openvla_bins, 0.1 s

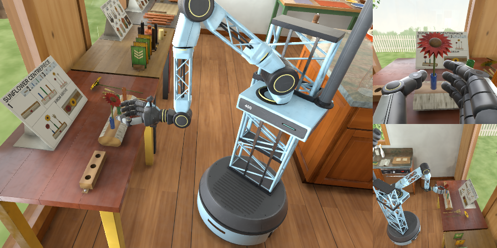R -291 -47 1176, -99 -5 10, 11 -59 80, 35, tips 0 -30 176, 30 28 178, 0 28 178, -30 28 178. Base. Camera 881, 7 -77 -63

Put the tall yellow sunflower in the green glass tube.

134 119 140 126 136 121 60 128 128 128 128 128 128 128 128 128 128 128 128 128 128 128
